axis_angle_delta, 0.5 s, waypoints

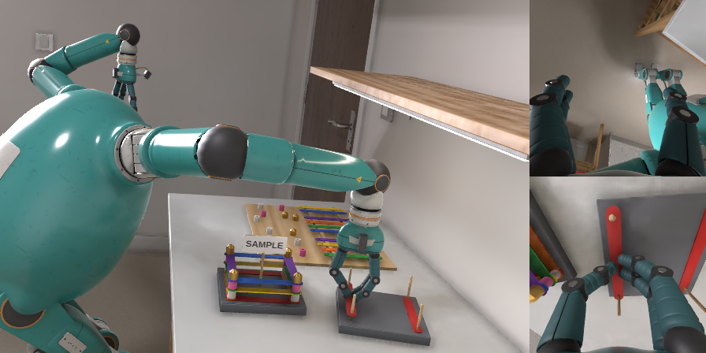R 352 -610 52, -1 1 -100, 76 -64 -1, 0, tips 0 -9 145, 12 8 147, -12 9 146. L 264 390 236, 0 -1 -100, 0 -100 1, 126, tips 0 75 145, 12 -74 147, -12 -74 147. Base. Camera -433 -1338 537, 58 78 -25, 82 -57 11

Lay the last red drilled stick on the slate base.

right position: 0.0 0.0 -1.4; rotation: 0.02 -0.93 0.36 0.1; gripper: 0.0; thumb: 0.0 1.2 -0.6; index: 0.0 -1.0 -0.5; middle: 0.0 -0.9 -0.4
left position: 0.0 0.0 0.0
